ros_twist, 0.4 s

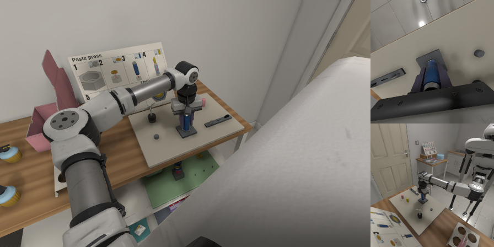R 604 -423 924, 0 0 -100, 46 89 0, 28. Camera 230 -57 1409, 53 -51 -68, -69 -72 0

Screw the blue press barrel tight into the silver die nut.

twist: {linear: {x: 0.000, y: 0.000, z: 0.000}, angular: {x: 0.00, y: 0.00, z: -0.01}}
gripper: {position: 0.042}
